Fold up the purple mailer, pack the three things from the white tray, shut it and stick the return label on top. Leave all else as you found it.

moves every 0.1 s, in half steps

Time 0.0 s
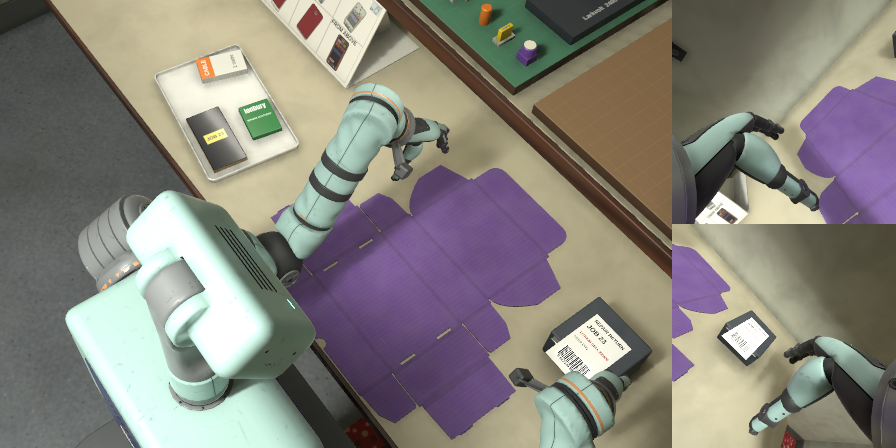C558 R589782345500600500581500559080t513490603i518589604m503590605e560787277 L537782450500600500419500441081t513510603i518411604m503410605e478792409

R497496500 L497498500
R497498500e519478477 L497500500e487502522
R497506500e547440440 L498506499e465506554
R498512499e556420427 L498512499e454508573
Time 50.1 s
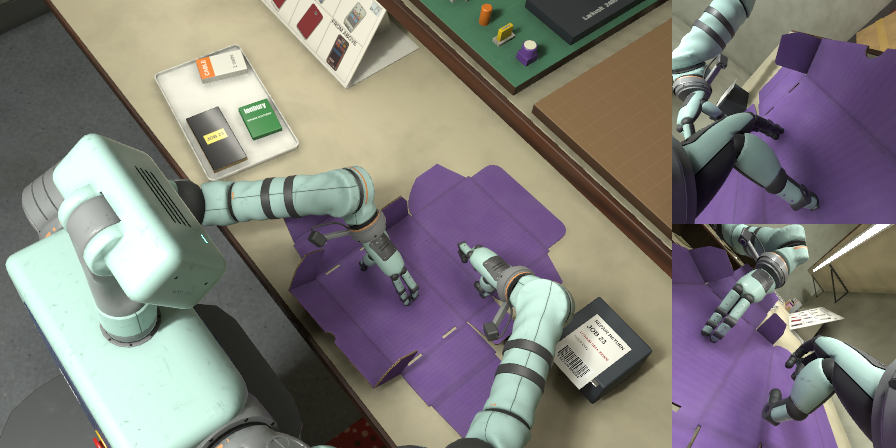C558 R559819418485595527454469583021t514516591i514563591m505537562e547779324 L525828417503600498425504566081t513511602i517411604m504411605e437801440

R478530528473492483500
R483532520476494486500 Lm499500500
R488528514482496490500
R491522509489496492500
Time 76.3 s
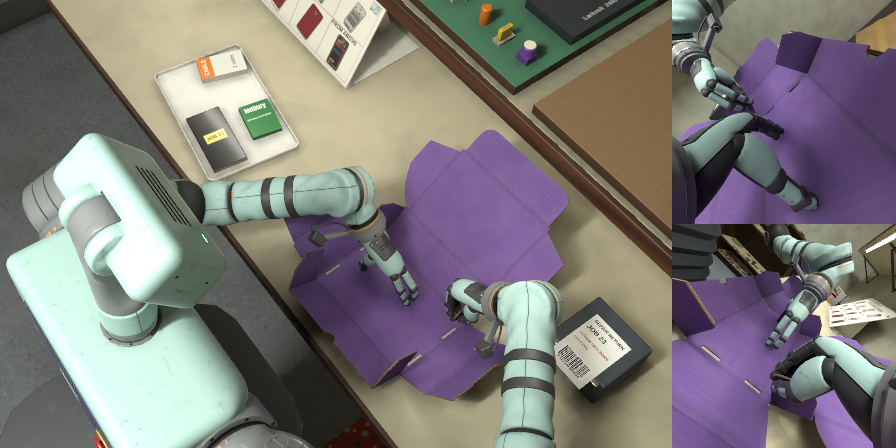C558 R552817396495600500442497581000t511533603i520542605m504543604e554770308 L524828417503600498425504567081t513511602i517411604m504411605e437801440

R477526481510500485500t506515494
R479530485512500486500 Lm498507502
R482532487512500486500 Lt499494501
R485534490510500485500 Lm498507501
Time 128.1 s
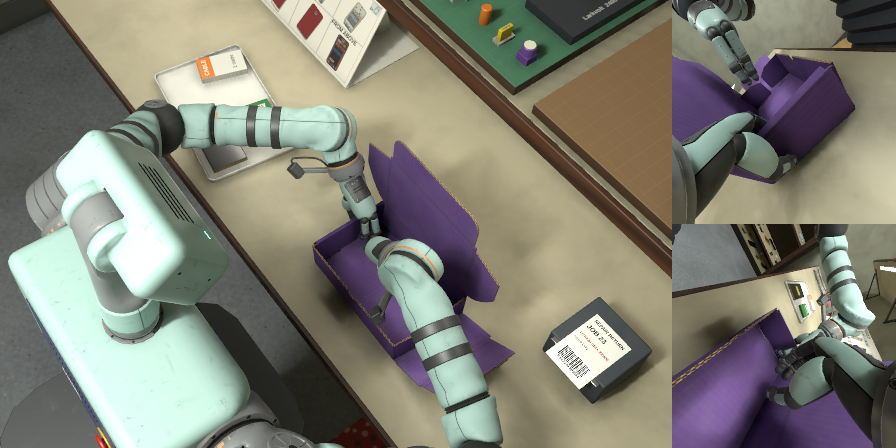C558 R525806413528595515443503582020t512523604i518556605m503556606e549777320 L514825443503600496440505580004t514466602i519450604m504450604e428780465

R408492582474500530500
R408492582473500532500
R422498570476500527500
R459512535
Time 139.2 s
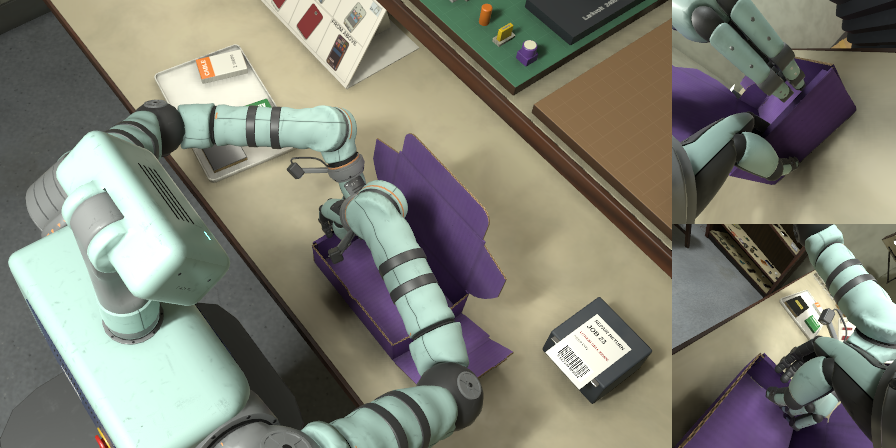C558 R504809429504600494444507583018t512523604i518556606m504551605e540774346 L514825443503600496440505580008t513469604i518450605m504449605e428781465

Rm500505501
R500496497
hold
R500498497500498500500m500501500
R500498500500490500500
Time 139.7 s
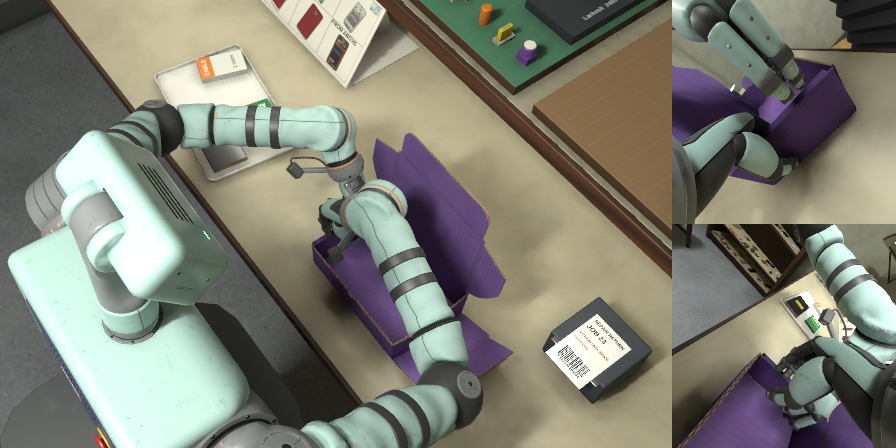C558 R504809429504600494444507583020t512523604i518556606m504556606e540774346 L514825443503600496440505580008t513469604i518450605m504449605e428781465

R500500500502484501500
R500504497502488501500
R502508494
R503508492
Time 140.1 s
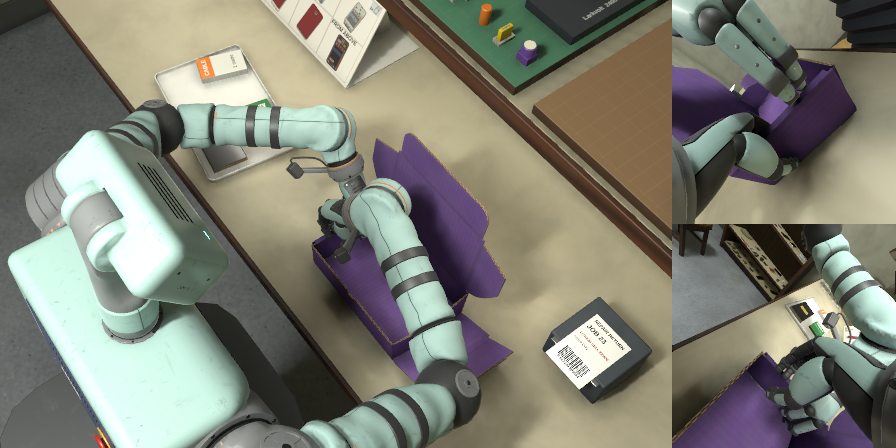C558 R504810430504600495437506577020t512523604i518555606m504556605e539774346 L514825443503600496440505580008t513470604i518450605m504449605e428781465

R503512492
R502510494498500499500i499501500
hold
Rm500502502
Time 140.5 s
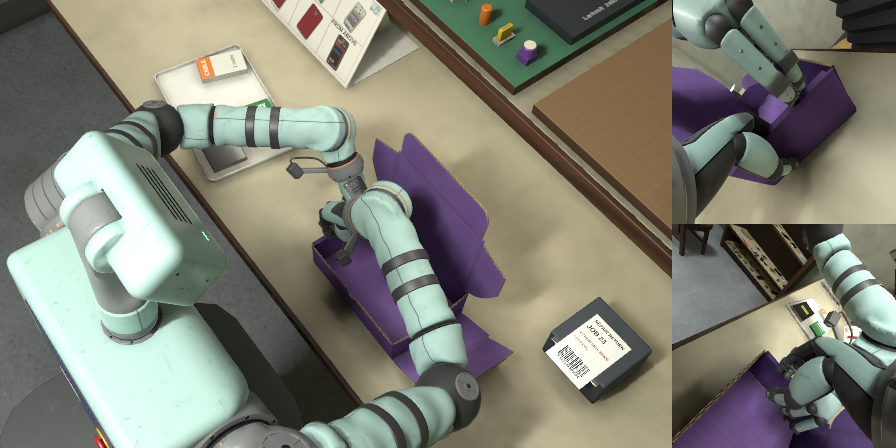C558 R504811429504600496437506577019t512523604i517555605m504555604e540774346 L513825443503600496440505580008t513470604i518450605m504449605e428781465

Ri500502500
R501508496m500503502
R500500497
R497494500i500502500m500503502
R496492502m500503502
R496490502i500499500 Lt501498499
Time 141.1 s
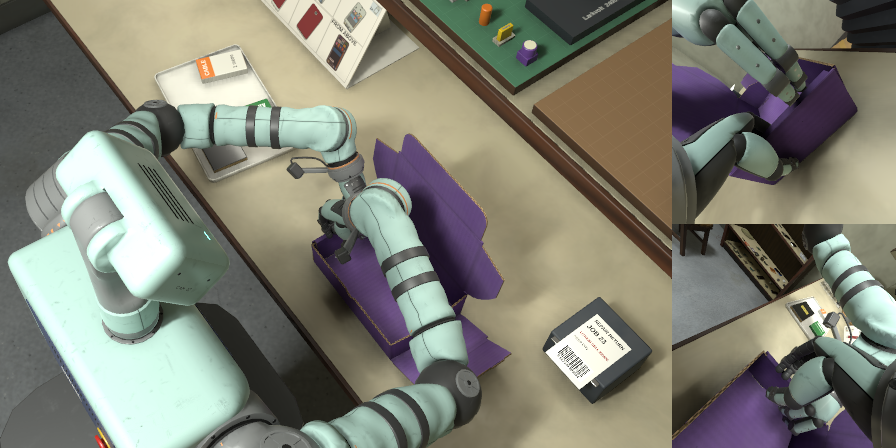C558 R504810430505600495437507577021t512523604i517557605m504556606e540774346 L514825443503600496440505580008t513470604i518450605m504449605e428781465

R497496500m499502501
R500504497m499500500 Li500501500
R502510494m500499499
R502514494
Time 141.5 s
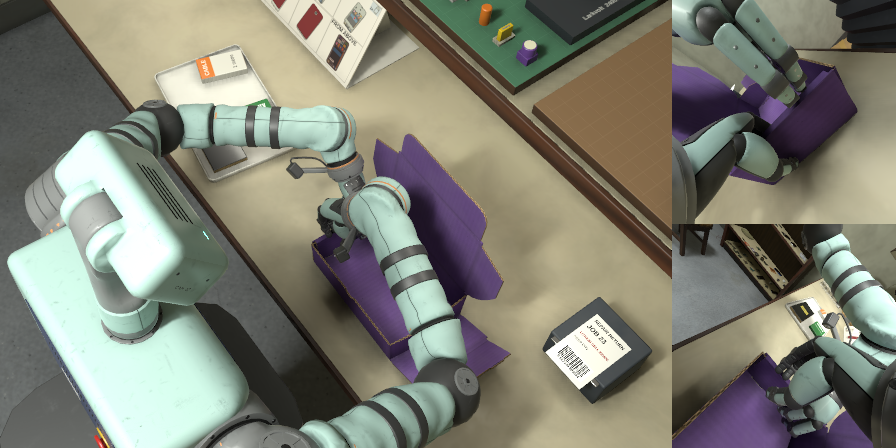C558 R503810430505600495437507577020t512523604i517555605m503556605e539774347 L513825443503600496440505580008t513470603i518450605m504449605e428781465

R502514494
Ri501502501m500502502
hold
Ri501503501m500504503
R501506496i500504500
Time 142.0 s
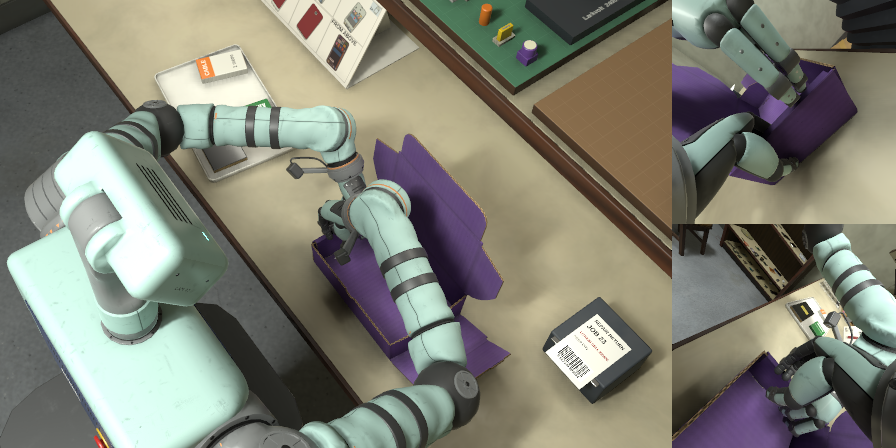C558 R504811430504600496437506577018t512523604i518554605m503554604e539774346 L513825443503600496440505580008t513470603i518450605m504449605e428781465

R500498497m500505503
R500490497i500504500m500505503e497500505
R498488499
R498488499i500499500m500503501 Lt500498500
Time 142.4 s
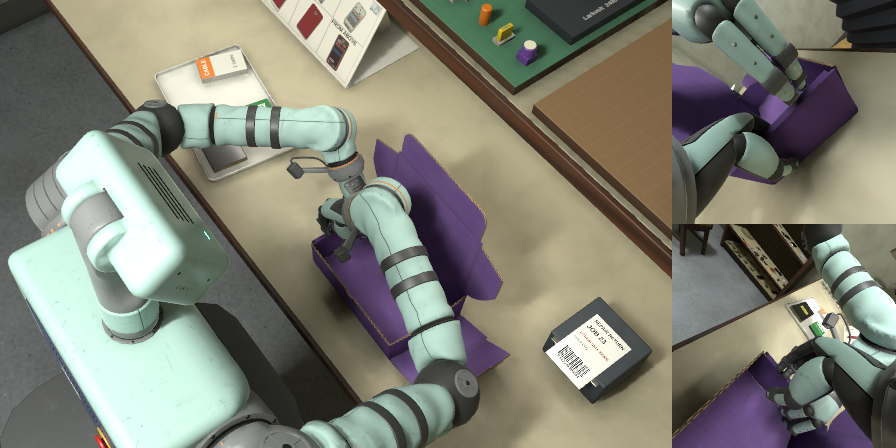C558 R504810430505600495437507577022t512523604i518558605m503557606e539774347 L514825443503600496440505580008t513470603i518450605m504449605e428781465

R498494499m500499499
R497498500
Rm500498498
Rm500498499 Lm500501500
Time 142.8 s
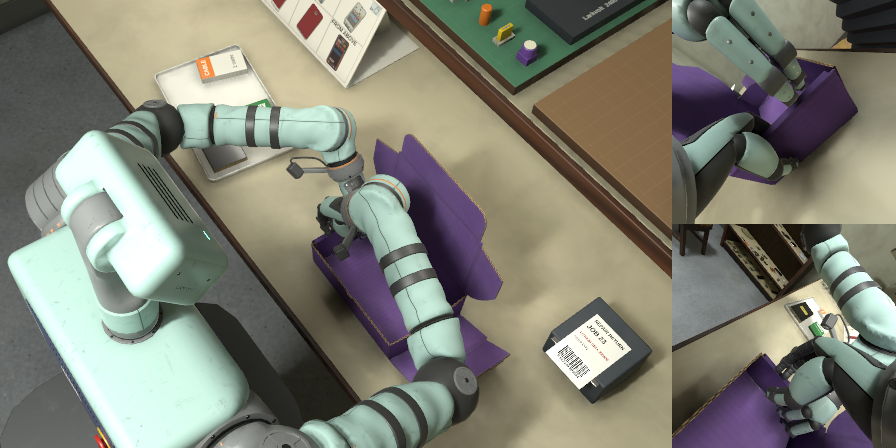C558 R503809430505600494437507577021t512523604i518556605m503556605e539774347 L514825443503600496440505580008t513470604i518450605m504449605e428781465

R500498497
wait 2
R500502497
R500506497
R501508496
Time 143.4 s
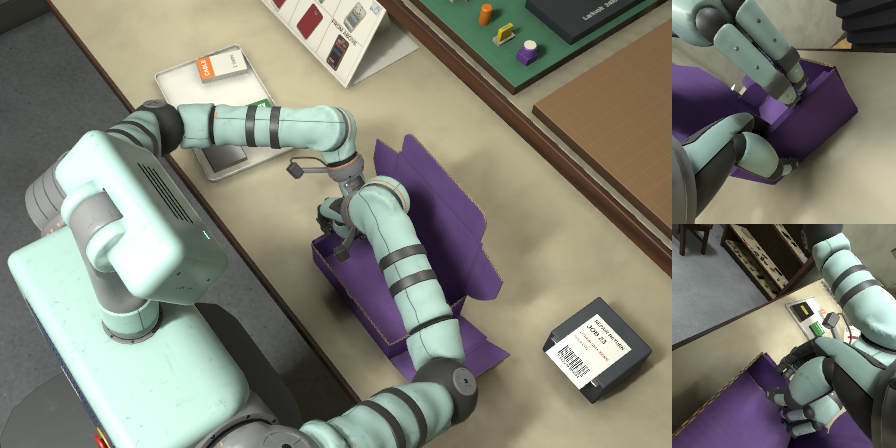C558 R503810430505600495437507577020t512523604i518555605m503556605e539774347 L514825443503600496440505580008t513470604i518450605m504449605e428781465

R502512494
R503516492m500501501
R504518491i500503501
R504522491m500502502
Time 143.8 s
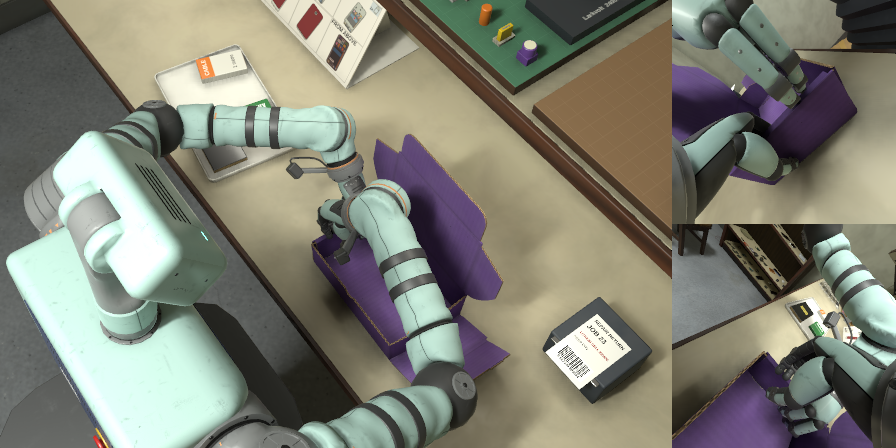C558 R503811430504600496437506578018t512523604i518553604m503553603e539775346 L513825443503600496440505580008t513470604i518450605m504449605e428781465

R504524491i500504502m500502503
R505522493i500505502m500504504
Rm500505504
R503520495i501506501
Ri501507501m500506504
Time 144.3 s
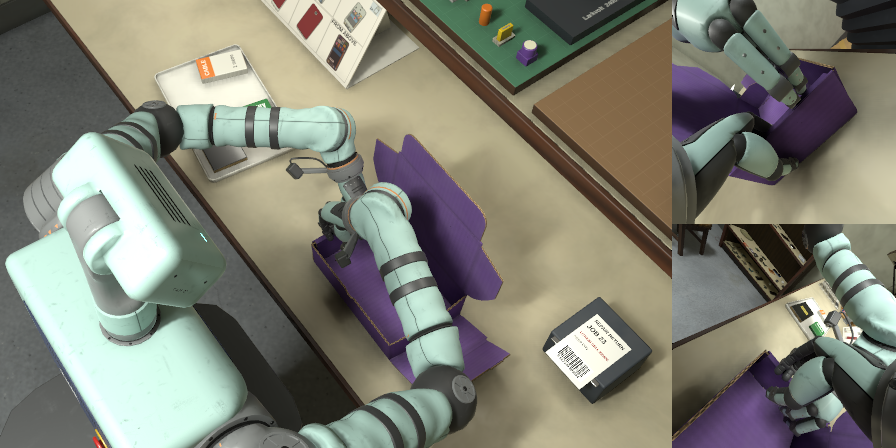C558 R504811430504600497437505577018t512523604i518553605m503554603e539776346 L513825443503600496440505580008t512470604i518450605m504449605e428781465

R503518495t500497501i501510501m500509505
R503500492t500491500i501517500m500517504 Lt500499500i500501500
R503480492t500486500i500525499m500521504 Lt500501500i500499500m500499500
R503464492t500483500i500528497m501526501 Lt500501500i500498500m500498500
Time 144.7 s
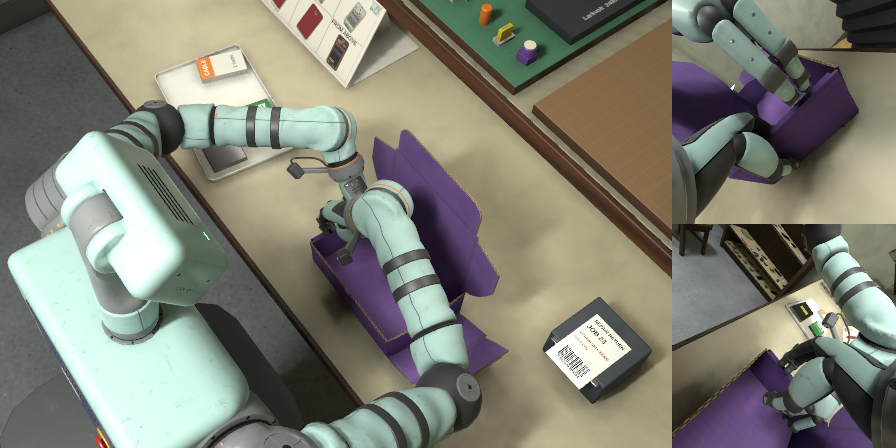C558 R505809429504600495437507577045t512514605i518572605m503570607e540775345 L514825443503600496440505580009t512471604i518450605m504449605e428781465

R508460486500504500500t500482500i500523497m501525498 L498490499t500502500i500497500m500497500
R522482459503524502500t501484500i500513499m500518497 L498464496t500503500i500497500m500497500
R542512434508546503500t501484498i500503501 L499436494t500504500i500496500m500496500
R558534435509546504500i499499501m499503499 L499424494t500505500i500496500
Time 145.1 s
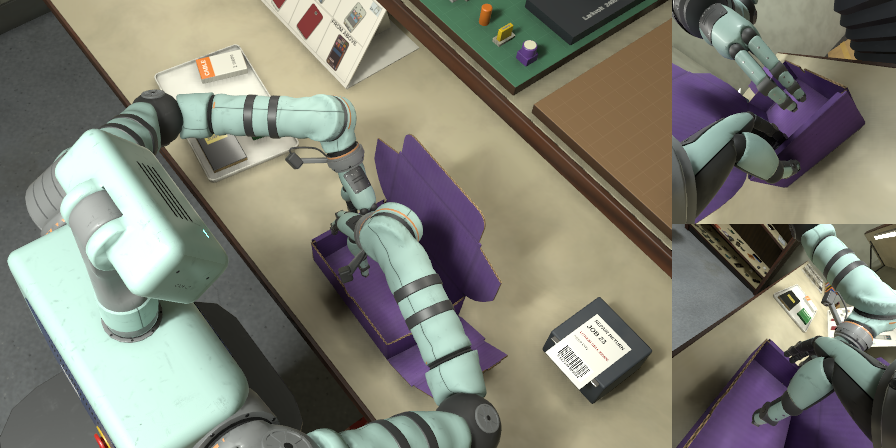C558 R511808420502600499456502590080t513494604i518589604m504591605e545775335 L513816443503600496440505580016t512474604i518446605m504445605e428777467

R566548451508538506500i500500501e498548416 L498426503498500499500
R567562478507534505500i500501500m500499501 L486438537487500494500
R559564503506528502500 L473448574476502486500t500502500
R534548507503516500500 L470450594472504480500
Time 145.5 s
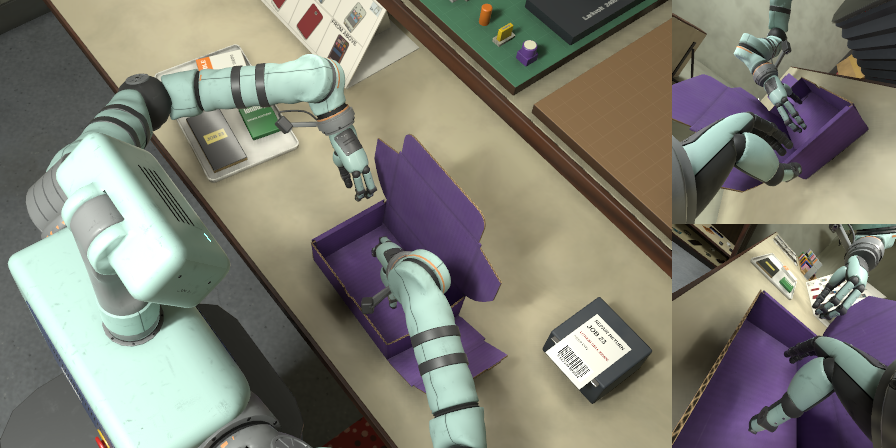C558 R524820416499600503477496597080t513490603i518590604m503590605e543785321 L511804451509599487441516579021t512477604i518444605m504444605e423771471

R509530504 L479446600472504480500
R500520500 L499440595474504482500
R500520497 L525442586479502485500
R501526496 L559462566485502490500e602478486
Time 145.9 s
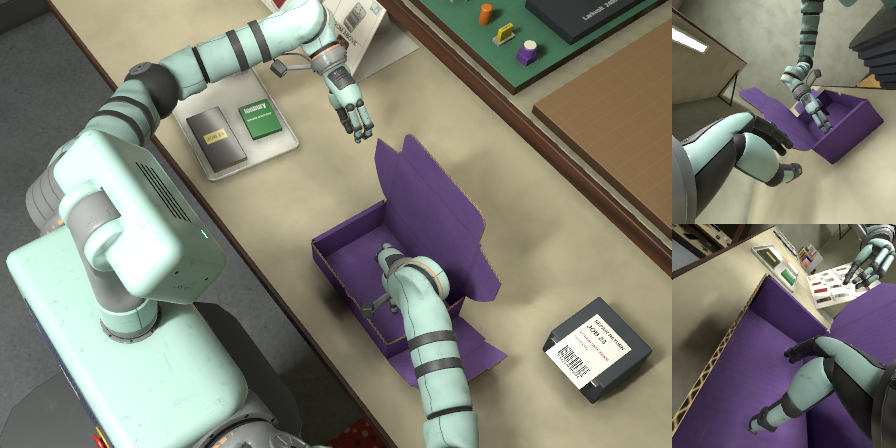C558 R525827417500600503479497598080t513490603i518589604m504590606e541787320 L513791474523591466448541575022t512478604i518444605m504444605e428766473

R500530497 L580492539489502492500e632486465
R501520498 L562530492475502483500e602524452
R501518496m500501500 L531558456462504474500e561554445
Rt499501501 L512554452464504475500e535554454
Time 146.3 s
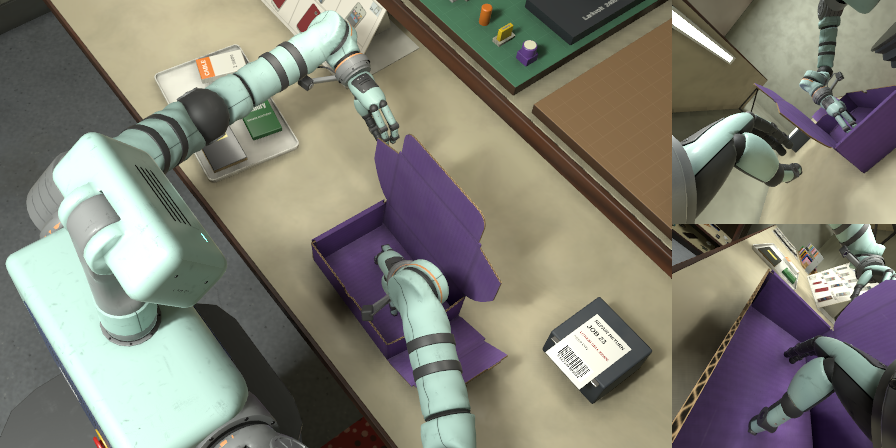C558 R525828417500600504479496598080t513489603i518589604m504589605e540788320 L524798470534577446458564565022t512478604i518444605m504444605e448770463

L502532460472504480500e516544467
L480512466485502490500e477556477
L459498468e445570481
Rt499502500 L448494466e438564481
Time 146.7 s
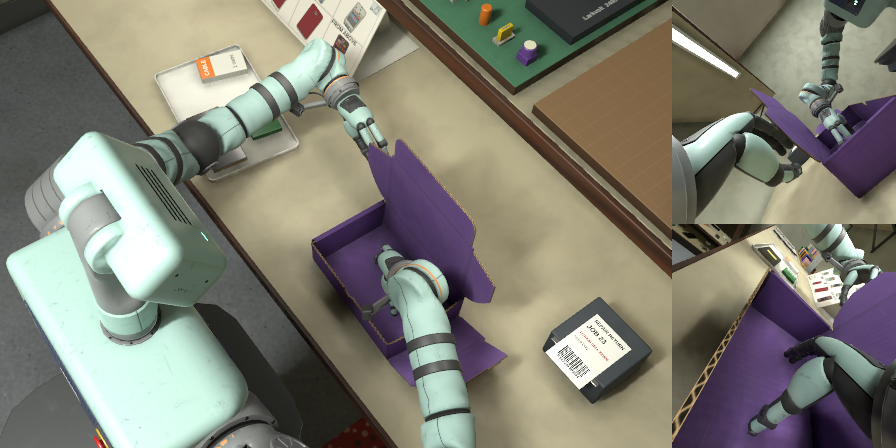C558 R525828417500600504479496598080t513489603i518589604m504589605e540788320 L520800464539569439463572559022t512478604i518444605m504444605e444783457

Rm499501501 L453498459e442554479
L469498454e456542479
L487496452e473532479
Rt500503501 L503494451i500497501e489524480
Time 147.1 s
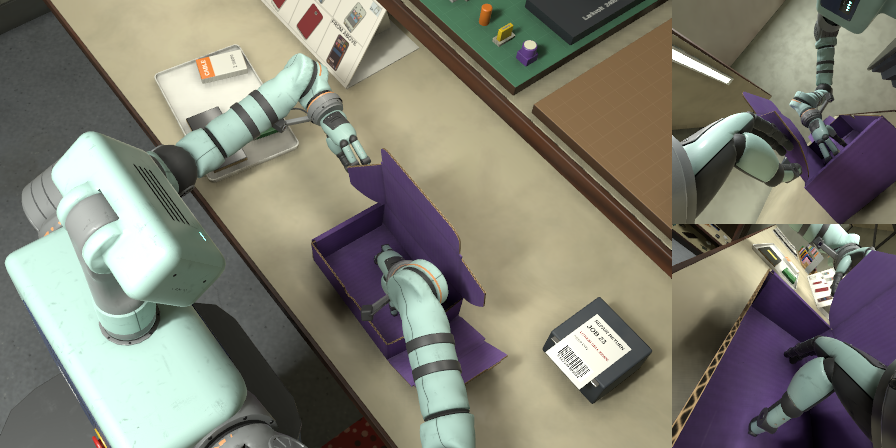C558 R525828417500600504479496598080t513488602i518589604m503589605e540788320 L512800454539570440463572559020t512478604i518447604m504444605e433794452

Rt500504501m500502501 L513494453i500495501e502518480
Rt500505501 L521492463e511510484
Rt500506501 L527492472i500495501e520504489
Rt500506501 L531494477i500499500m500496501
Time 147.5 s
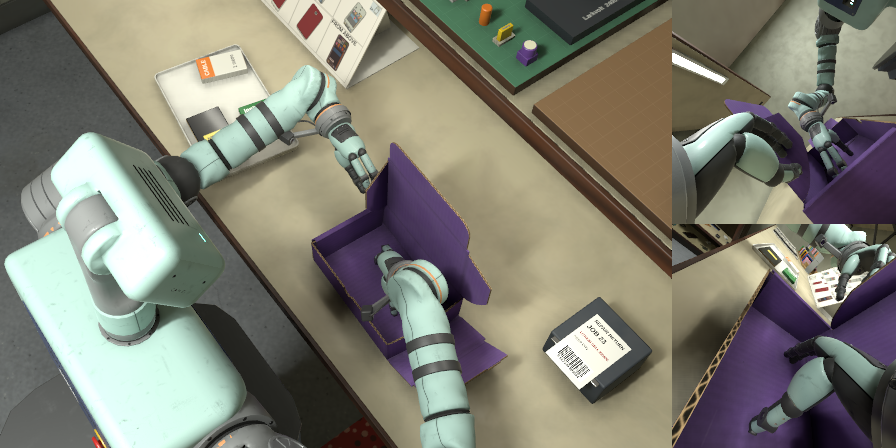C558 R525828416500600504479496598080t513489603i518589604m503590605e540788320 L517799446539569439463572559021t512478604i518442606m504448604e434796449

Rt500507501 L526494484i500501500
L498498506m500494502
Rt500506501 L472504529m499494502
Rt499505501m500500501 L473504556
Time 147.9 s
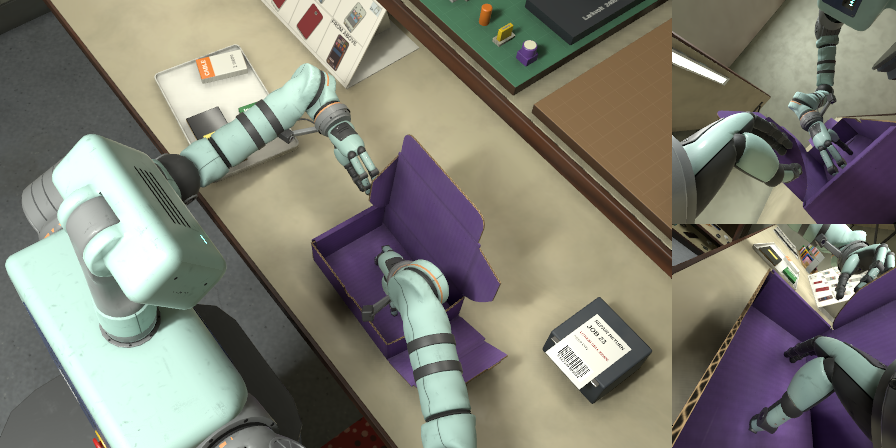C558 R525828416500600503479497598080t513490603i518589604m504591605e541788321 L515799450539569439463572559023t512478604i518443605m503442606e434796450

R500516500t499504500 L486502576
R500500500m500499501 L500502576m500501500
R500480500 L508502565m501502499
R500458500m499498500 L506498536
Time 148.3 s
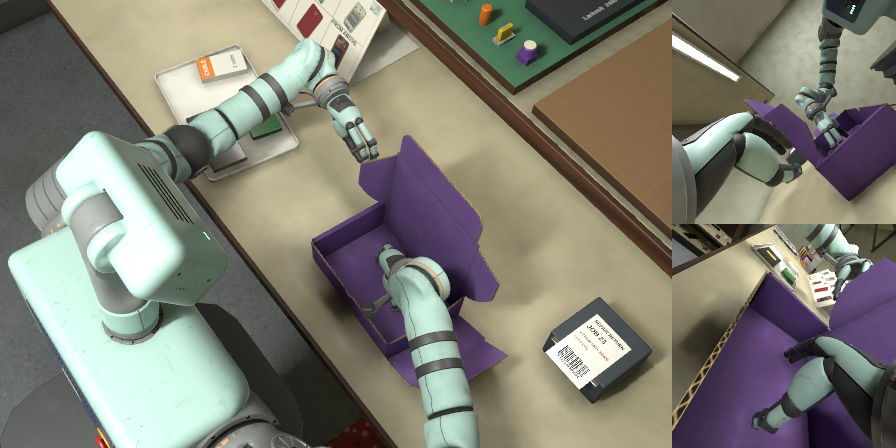C558 R526825417499600503479497598080t512494603i518589604m504590606e541788320 L515800465539569439463573558023t512478604i518443605m503442606e439786457

R498446496t500498501 L500496507
R495462494t500496501m500499499 Lm500501500
hold
hold
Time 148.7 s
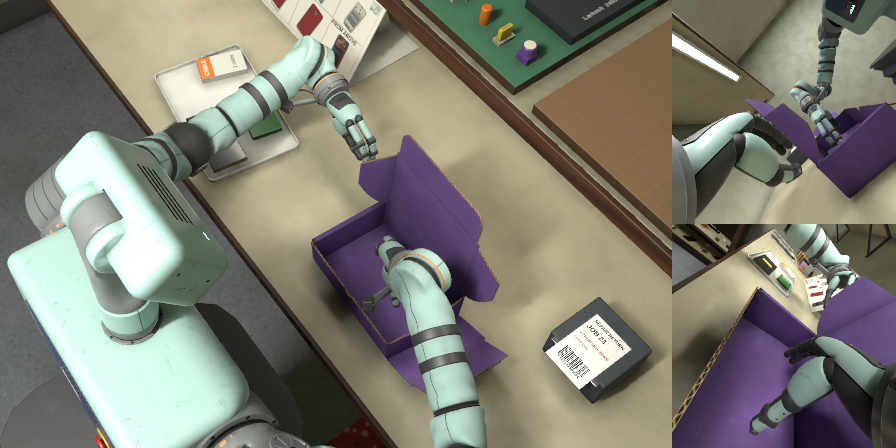C558 R525819416500600504479496598080t512490603i518589604m503589605e544785321 L515800465539569439463572559022t512478604i518443605m504443605e439785458

hold
hold
hold
hold
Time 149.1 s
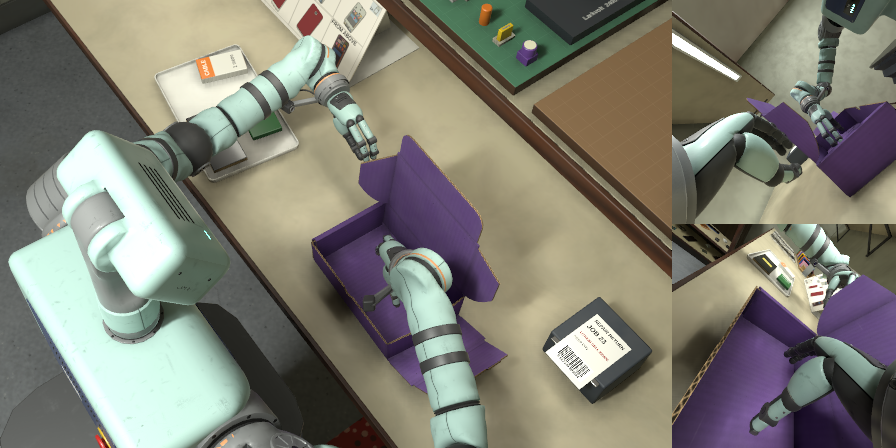C558 R525820417499600503479497598080t512490603i518589604m503589605e544785321 L515800465539569439463572559022t512478604i518443605m504443605e439785458

hold
L498496496
hold
hold
R523470467508494503500t500504501i500495501m500497500 L465492473508492510500t501499501i500503500m500503500
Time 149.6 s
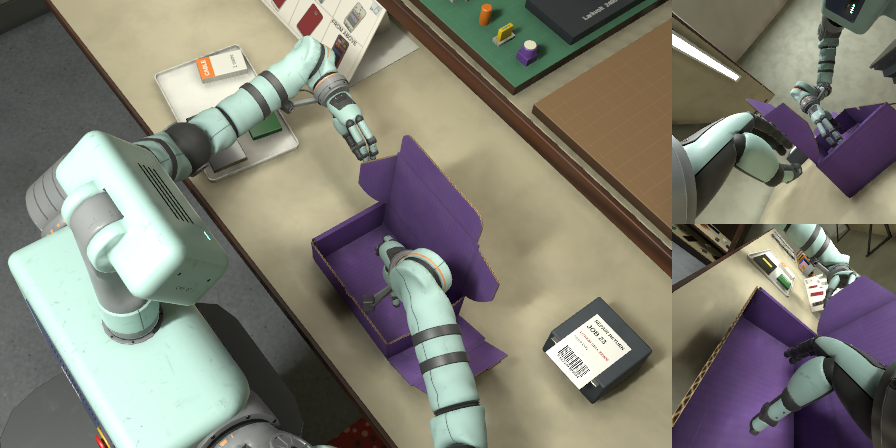C558 R525820416499600503479497598080t512490603i518589604m503589605e544785321 L515800465539569439463572559022t512478604i518443605m504443605e439786458

R546444437514488505500t500509501i500489501m500491500 L429486445516482519500t501496501i500504500m500504500
R558438421515486506500t500513501i500486501m500487500e526472411 L431488417522476525500t501500500i500501500m500501500e390564462
R569444412515486506500i500488500m500488500e518472405 L454496395525472530500t501490497i500507498m500504499e417552454
R580456410514488508500t501508500i500488500m500488500e509470406 L497510390526468533500t500498500i500502500m500501500e459538457
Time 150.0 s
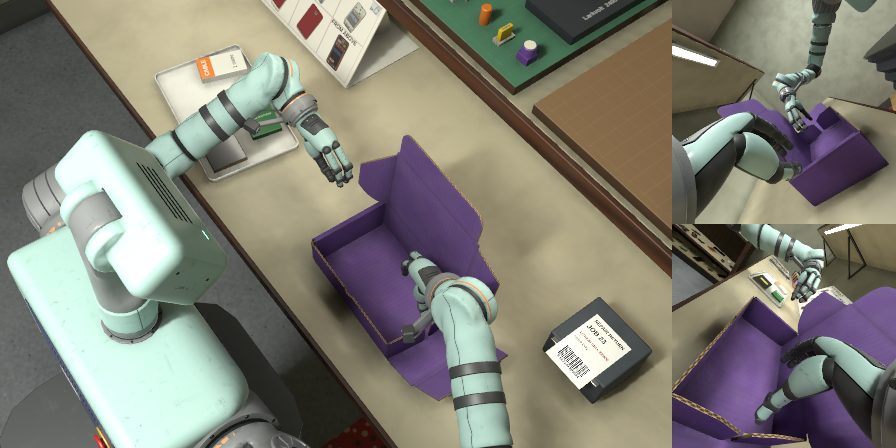C558 R538808401495599514470485594063t512501605i518575605m503577605e549779302 L502799450533585458441553561016t513475604i518446605m504446605e417799451

R584468408511488505500t501504499i500495500m500495500e500472412 L539522396526466533500t500490498i500506499m500503499e506526463
R584478405509490504500t500502498i500495500m500495500 L562540409526468533500t501486495i500508497m500504498e540520467
R578486403509492504500t500506499m500496500 L568556423527468531500t500502500i500498500m500499500e559518465
R570494397509490504500t500504500i500494500 L567570439527468531500t500507502m500498501e565516460
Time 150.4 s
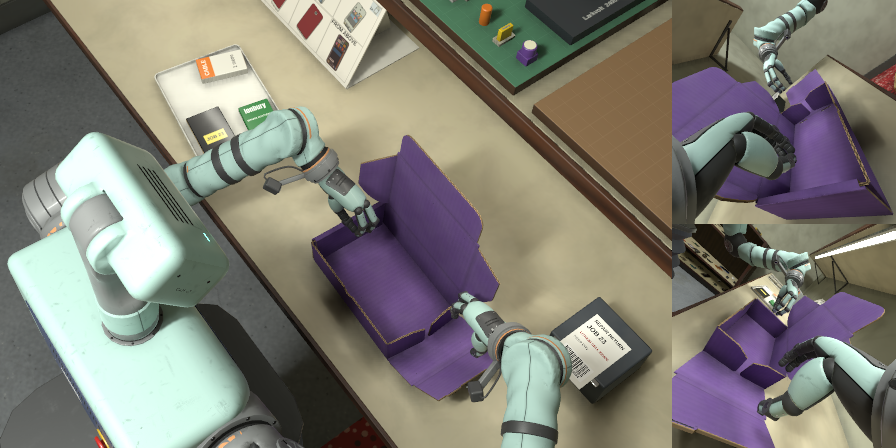C558 R556803381490597522464476590050t513506605i518568605m503570605e548774283 L513809431517597484416523550000t514464601i518453603m504450604e423804443

R561502392511488505500t500501500i500499500m500499500 L565578453526468528500t499510503i500494502e567512454
R552530405517484507500t500501500 L543564469521478519500
R539564430523478509500t500502500i500502500m500499500 L515538486
R520572465518484505500 L501524498502498501500
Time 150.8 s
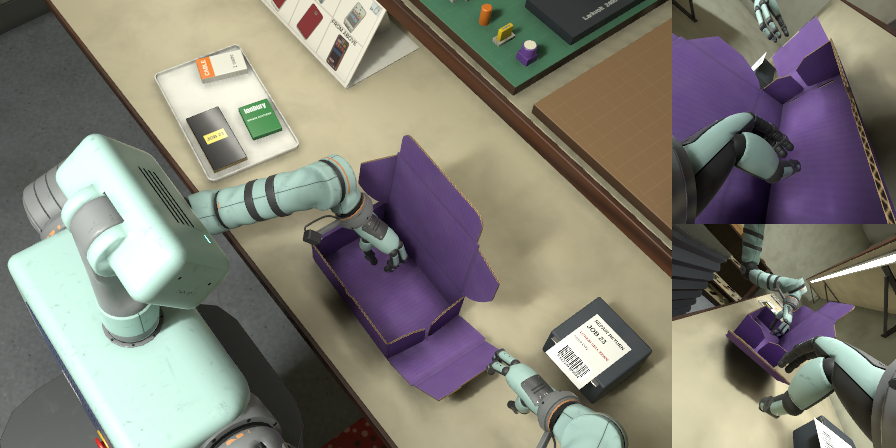C558 R567810361481593533455462581046t513509604i518567605m503569605e542777274 L523823424503600499408503538014t513474604i518447605m504447605e432805436

R501564498 L498520503
R493540510500498500500 L496524502
L497530500
R497500498 L498522499
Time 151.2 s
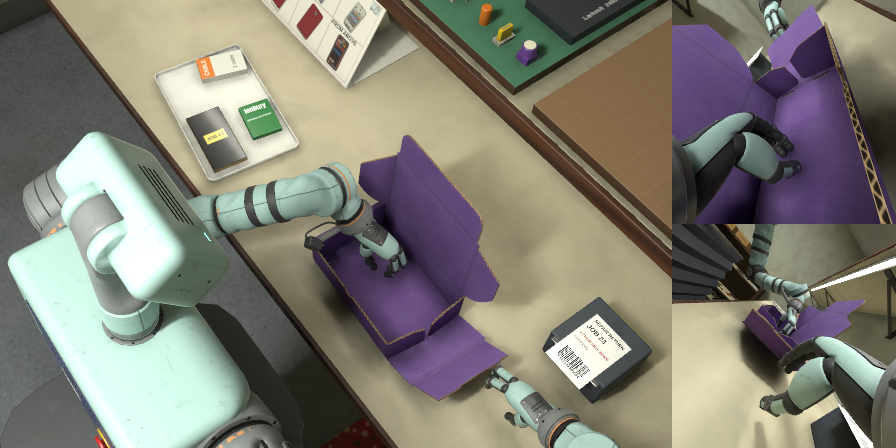C558 R567820361479591535453459578044t513511605i518567605m504568605e540782277 L523827424503600499407504538014t513474604i518447605m504447605e431806434

hold
Lt501501501
Li500501500m500501500
Lt502496499i500504499m500502499
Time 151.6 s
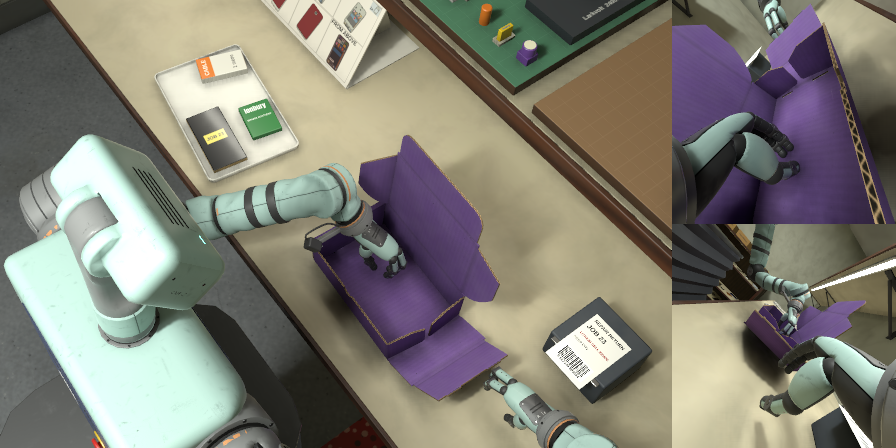C558 R567820361479591535453459578044t513511605i518567605m504568605e540782278 L523827424503600499408503538014t512474604i518448605m504447605e432806434

Lt502491498i500507498m500504499
R500496503 Lt502489498
R501496506 Lt502489497i500505498m500503499
Lt501502502i500494502m500497501
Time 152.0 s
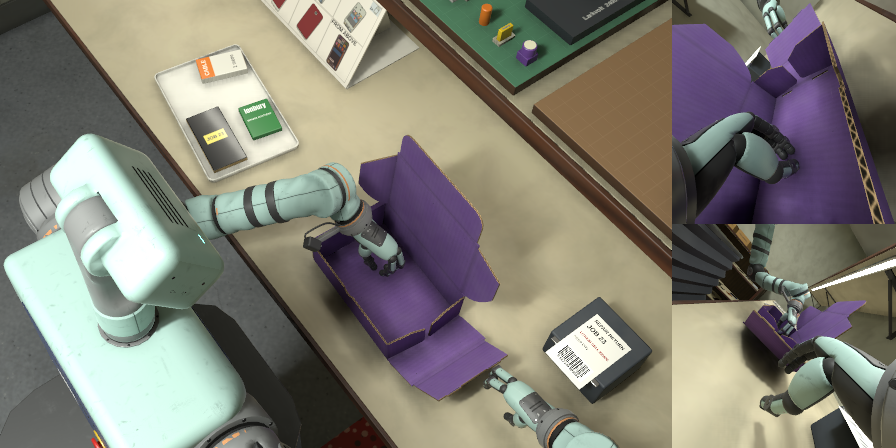C558 R567819361479591535453459578044t513511605i518567605m504568605e540782278 L522828424503600499407503538006t512472603i518454603m504451604e432806435

Li500493502
Lt500507503
L497516500t500508503i500495501m500497501
Lt500509503
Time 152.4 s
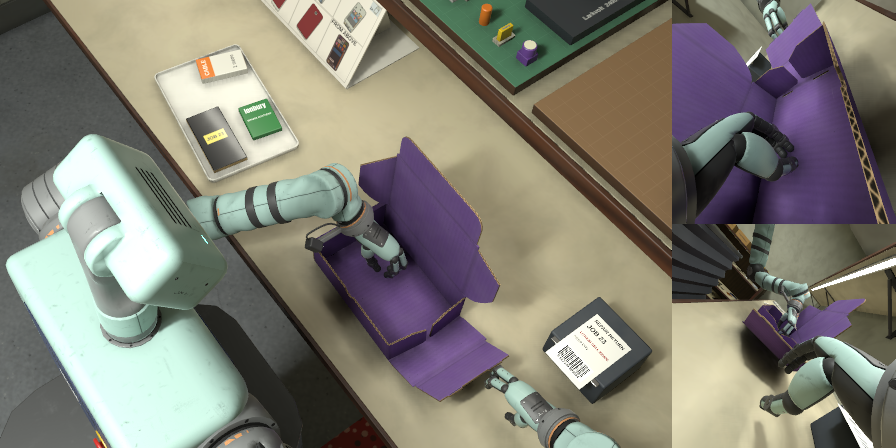C558 R567820361479591535453459578044t513511605i518567605m504568605e540782278 L523828424503600499408503538008t512469603i518449605m504448605e432806434

R499498502 Lt501510503i500497501
Lt501512503
Lt501513503
R498496503 Lt501514503
R495492511 Lt501515503
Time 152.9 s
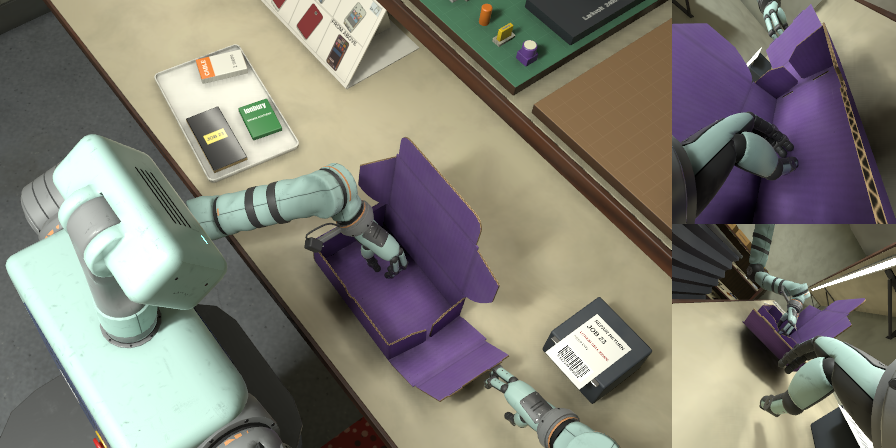C558 R567820362479591535453459578044t513511605i518567605m504568605e540782278 L523828424503600499408504538009t512469604i518447605m504447605e432806434

R491490520 Lt501516503m500501500
R489488526 Lt501517503
R486486527502500501500 Lt501518503
R483474532511500505500
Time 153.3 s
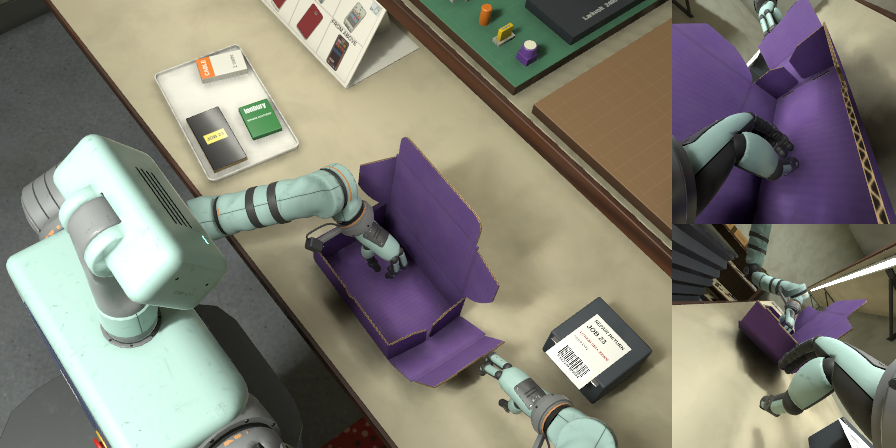C558 R565818366479591535453459578044t513511605i518567605m504568605e541782280 L523828424503600499408504538010t512469604i518447605m504448605e432806434

R476460537519500511500 Lt502519503
R474458540518500510500 Lt502520502
R473462542513500506500 Lt502521502
R472466544508500506500 Lt502521502
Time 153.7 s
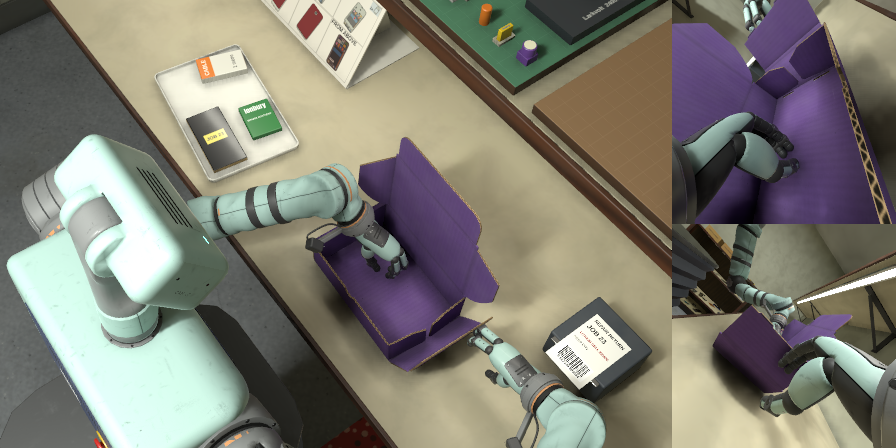C558 R560809375473585546456447573044t513511605i518567605m504567605e540785283 L523828424504600499408504538011t512471603i518447605m504448605e432806434

R468470546508500506500 Lt502521503m500499500
R467478550511500505500m500501500
R466484552510500507500
R467492550508500506500 Li500501500
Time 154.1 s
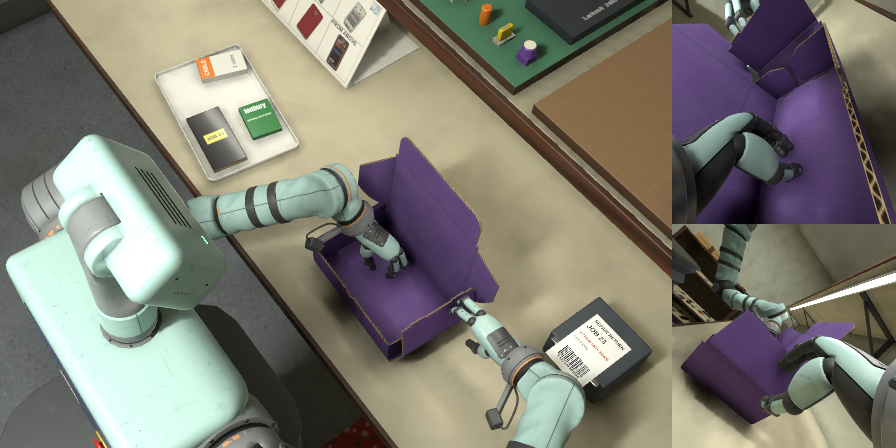C558 R552804387469579552459439568044t513511605i518567605m504567605e540788288 L523827424503600499408503538019t512478605i518446606m504447605e432806435

R468496549509502504500 Lt502514502
R480498532 Lt502512502
R492498511502500501500 Lt502509501
Lt503505501
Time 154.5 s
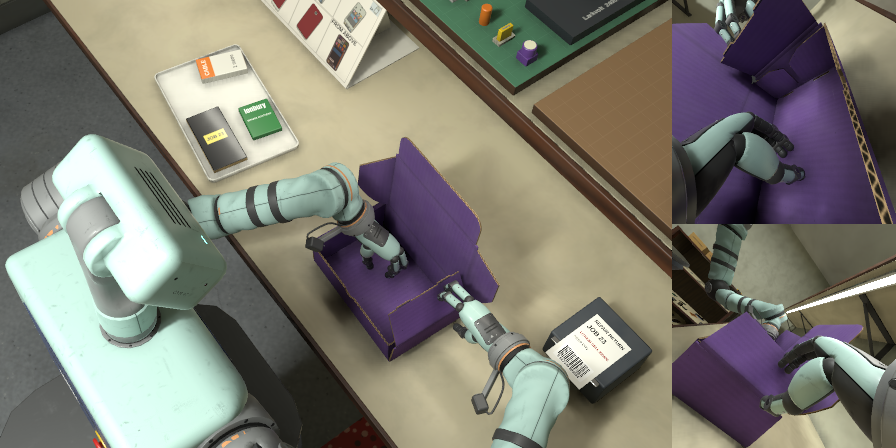C558 R549804392468577555461436566044t513511605i518567605m504568605e538791292 L523827424502600499407502538023t512483606i518447606m504447605e432806435

Ri500502500 Lt503504501
Lt503502501
Lt503500500
R498500503 Lt503499500
Lt503498500
Lt503497500
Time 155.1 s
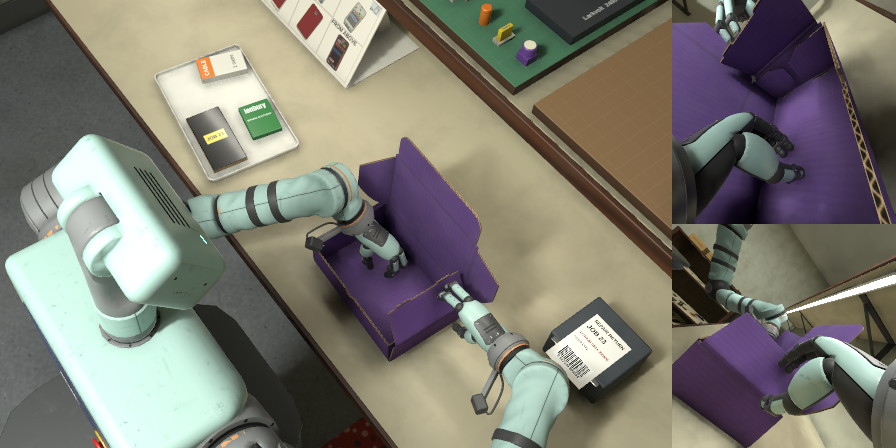C558 R548804392468577555461436566044t513511605i518568605m504568605e538791292 L523827424502600500407502538021t512481606i518447606m504447605e432806435

Lt503496499
Lt503494499
Lt503493499
R497502505503500502500 Lt503492499
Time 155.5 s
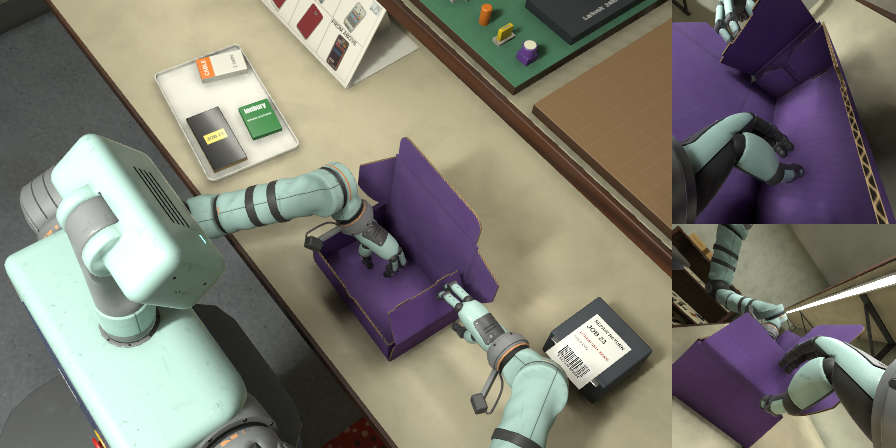C558 R548804392468577555461436566044t513511605i518568605m504568605e538791292 L522827424502600500407502538020t513480605i518447606m504447605e432806435

R493510510510498507500 Lt502492499
R491518513513498506500 Lt502491499
R488524516509498504500 Lt503490499
R486524520500496500500 Lt503489498
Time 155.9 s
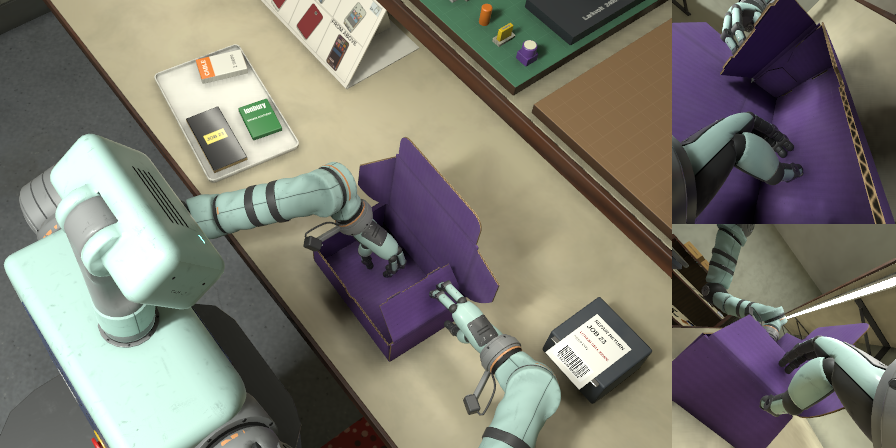C558 R545809395463571560462430560045t513511605i518569605m503568605e534795296 L522827424502600500407502538019t513479605i518447606m504447605e432806435

R484518523486496492500i500499500 Lt503489498
R484512523469496481500 Lt503488498
R486510520455496471500i500499500 Lt503487498
R491512516447500468500
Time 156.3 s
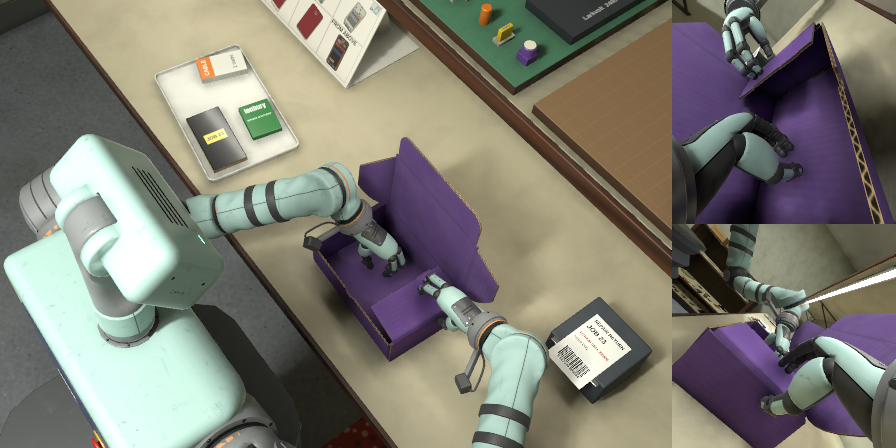C558 R543812399473586543452449572045t513510605i518568605m503567605e540790299 L522827424502600500407502538019t513478605i518447606m504447605e432806435

R494516515447500468500 Lt503486497
R498512510460500474500 Lt503485497
R501506506482500487500t500502500m500500501
Lt503484496
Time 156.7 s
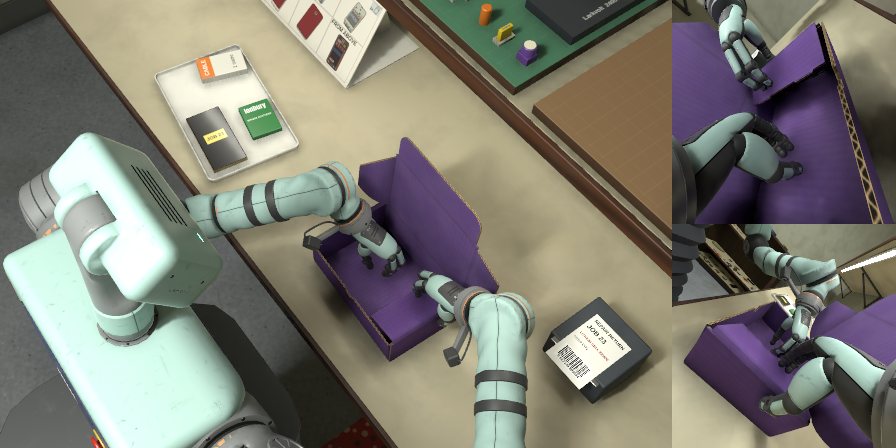C558 R542815400490598516446481582046t513509605i518568605m504568605e548780304 L522827425502600500407502538017t513477605i518447606m504447605e432806435

R503500500t500503500m500500501
Lt502484496
R502506501492500497500t500501500i500495500
R499518504481500489500 Lt502483495
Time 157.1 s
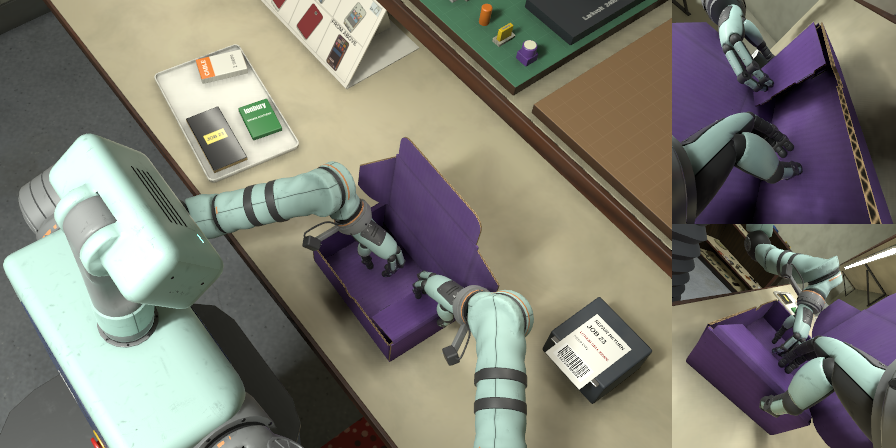C558 R542815400492599512446486583044t513510605i518566605m503568606e549779305 L522827425502600500407502538017t513477605i518447606m504447605e432806435

R499526504474500484500i500495500
R503530502475502483500t500507499m500497499 Lt503482495
R506530499477502484500t500509499
R502526497478500487500i500497499m500496499 Lt499507502
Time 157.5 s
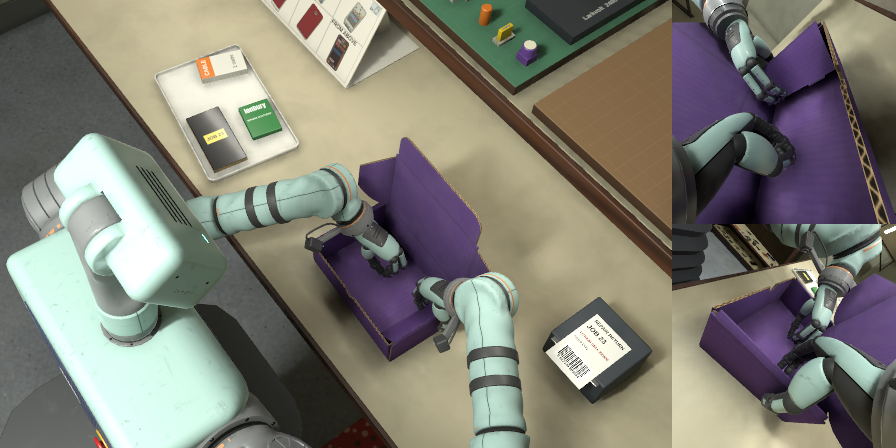C558 R543822399504600493446508584037t513515604i518563605m503566605e551776311 L523828424504600498408504538000t515461601i517452604m504450604e432806434

R500520497481500489500t500506500i500495499m500496500 Lt498512504i500494502
R498514499487500491500t500505500i500494499m500496500 Lt498512503m500497502
R501510498490500493500t500506500i500494500m500496500 Lt498511503i501492502
R502506497493500495500t501508499i500494499m500496499 Lt498513503m499496502
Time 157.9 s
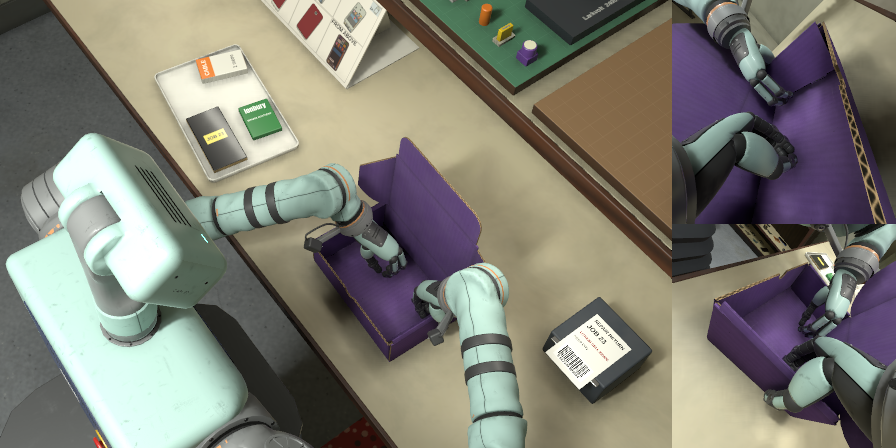C558 R543825398510598484447519583029t513518604i518558604m504562605e551774315 L523828424504600498408504538003t514465602i517451604m504449604e431807434

R501504496 Lt498514503i501491502
R503504495t500503500i500497500m500499500 Lt498515503i501491502m499496502
R503504495 Lt498516503i500492502
R503502495t500501500 Lt497516503i500492502m500495502
